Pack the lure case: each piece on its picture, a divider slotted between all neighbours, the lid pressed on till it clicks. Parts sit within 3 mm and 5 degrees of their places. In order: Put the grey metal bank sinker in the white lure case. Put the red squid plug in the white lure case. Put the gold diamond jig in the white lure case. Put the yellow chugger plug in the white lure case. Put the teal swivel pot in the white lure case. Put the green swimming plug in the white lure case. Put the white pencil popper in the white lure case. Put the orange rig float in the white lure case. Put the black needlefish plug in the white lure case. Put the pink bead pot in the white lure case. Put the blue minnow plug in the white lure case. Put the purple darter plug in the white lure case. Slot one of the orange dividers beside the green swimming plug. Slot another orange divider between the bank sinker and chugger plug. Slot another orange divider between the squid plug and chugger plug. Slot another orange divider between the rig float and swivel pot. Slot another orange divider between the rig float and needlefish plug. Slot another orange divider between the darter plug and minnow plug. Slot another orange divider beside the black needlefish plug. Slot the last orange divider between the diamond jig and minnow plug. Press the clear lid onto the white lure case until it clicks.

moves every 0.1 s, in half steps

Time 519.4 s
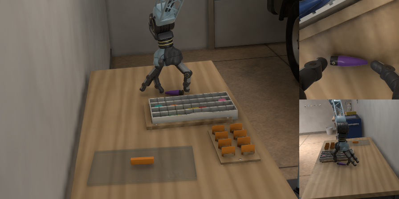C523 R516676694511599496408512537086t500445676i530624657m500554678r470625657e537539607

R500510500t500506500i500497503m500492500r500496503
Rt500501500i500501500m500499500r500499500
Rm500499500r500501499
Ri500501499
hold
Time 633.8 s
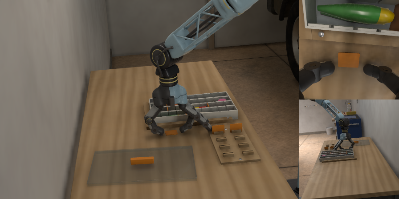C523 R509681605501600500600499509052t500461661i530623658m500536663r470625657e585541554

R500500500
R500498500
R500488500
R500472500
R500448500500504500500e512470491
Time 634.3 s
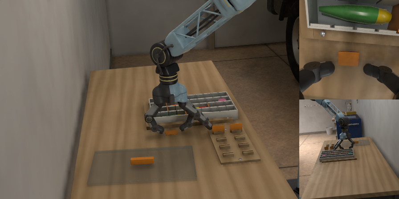C523 R509678605501600500600499509052t500461661i530623658m500536663r470625657e585539554

R499430502500512500500
R499424502500532500500
R501430503500554500500
R500450504501572498500
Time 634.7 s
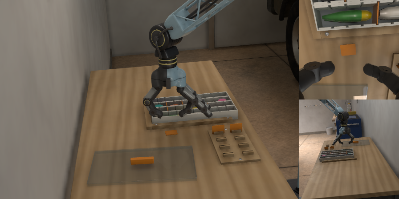C523 R509663605500600500599500488052t500461661i530623658m500536663r470625657e588528552

R500470507501584498500e499478502
R497486505500588500500e495488504
R499494506500588500500e495492504
R500498507500586500500
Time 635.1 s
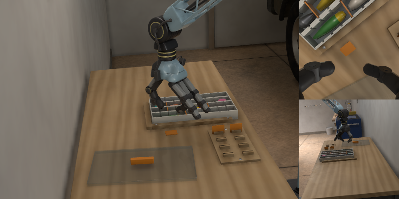C523 R509659606500600500574500433052t500461661i530623658m500536663r470625657e587524553

R500498504500586500500
R500500504500586500500e496494502
R500500504500586500500
R500500507500586500500e496498502
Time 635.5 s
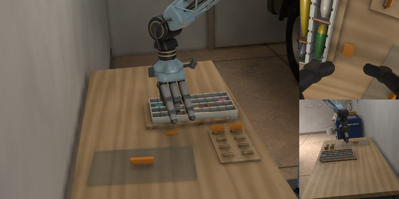C523 R509659607500600499521500402052t500461661i530623658m500536663r470625657e586522554

R499500506500586500500
R500500507500586500500
R499500506500586500500e496494502
R500502507500586500500
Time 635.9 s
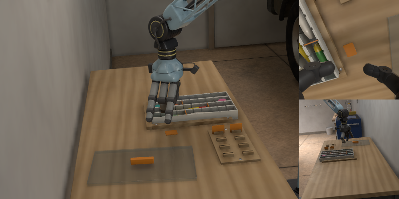C523 R509659609500600500460499409052t500461661i530623658m500536663r470625657e585521554

R500508504500586500500e492504505
R500514504500586500500e493510503
R500526504500586500500e490514505
R500538504500586500500e487522506
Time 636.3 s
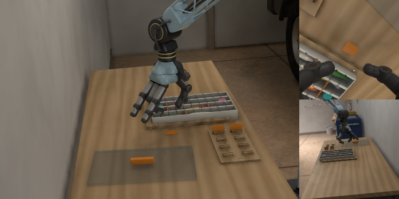C523 R508662610500600500414500449052t500461661i530623658m500536663r470625657e583523555

R500544504500576500500e487530506
R498534503499556502500
R501524503499532502500
R502510501499514502500
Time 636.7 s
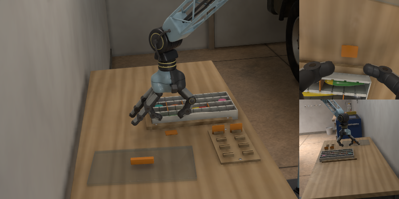C523 R508670610499600500401499489052t500461661i530623658m500536663r470625657e581527556

hold
R500498500
hold
hold
R498516499
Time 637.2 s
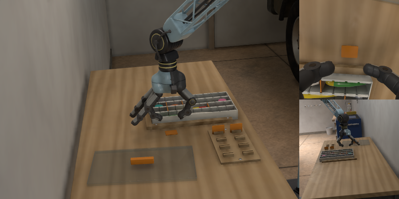C523 R508670610499600500400499491052t500461661i530623658m500536663r470625657e581527556

R497532501
R496540500
R497538498
R500534500
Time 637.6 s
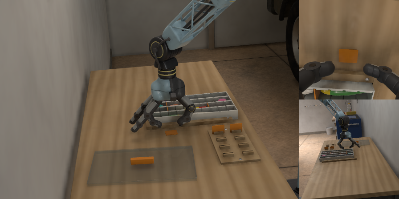C523 R508677610499600500400499491052t500461661i530623658m500536663r470625657e579533558

R500526500
R499514502
R500504500500500500500
hold
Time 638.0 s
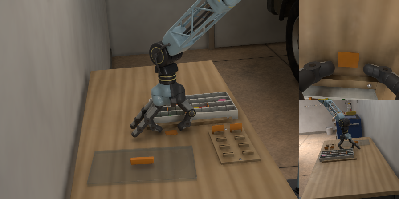C523 R508681610499600500400499491052t500461661i530623658m500536663r470625657e578535558

hold
R500504500t500501498m500498497
R502510501501500498500t500505497m500495497
Rt500508498m500492498
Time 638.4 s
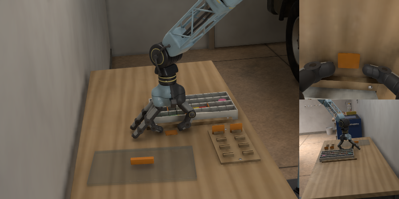C523 R508682610500600500400500491046t500464658i530623658m500533660r470625657e578536558

R500504500499500497500t500510499m500490499
R498502499t500508500m500489500e500506500
Rt500506500m500495500
Rt500501500m500499500
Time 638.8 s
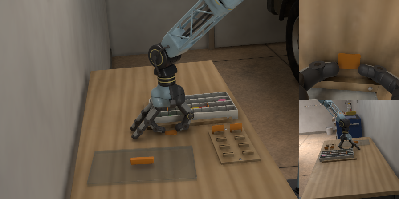C523 R508682610501600500400501491033t500470659i530623658m500526661r470625657e578537558

Rt500502498i500499500m500497498r500496503
R500500500501500498500i500497502r500493506
R500500500i500496503r500493506
Ri500498502r500494505
